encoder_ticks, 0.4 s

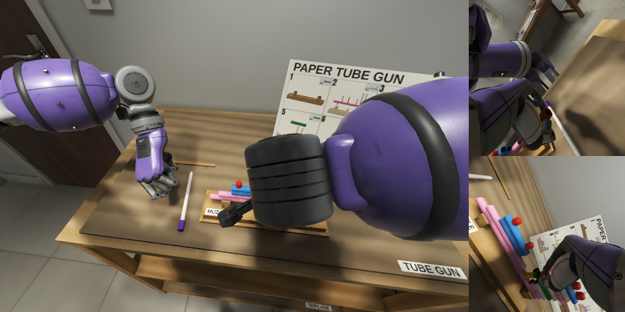R joints 133 10 -102 128 54 -99 77, 417 26 125, 26 -43 -87, 85 52 0, 0, tips 16 37 124, 16 59 125, 6 44 69, -10 40 61. L joints 95 84 -73 117 122 -90 -136, 328 284 73, 21 -32 -92, 93 36 8, 7, tips 17 -31 106, 18 -61 108, 7 -45 63, -10 -43 56. Torso joints 374. Base. Head 28 46. Camera 174 38 434, 61 33 -72, 47 -88 0
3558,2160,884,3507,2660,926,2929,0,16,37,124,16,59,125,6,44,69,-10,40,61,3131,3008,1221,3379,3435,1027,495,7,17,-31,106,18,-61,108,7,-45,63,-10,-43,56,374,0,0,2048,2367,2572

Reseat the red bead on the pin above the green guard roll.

3562,2157,893,3504,2670,919,2929,0,16,48,120,18,49,121,6,44,65,-10,41,56,3131,3008,1221,3378,3435,1027,495,0,17,-35,104,19,-54,105,7,-45,63,-10,-43,55,374,0,0,2048,2365,2572
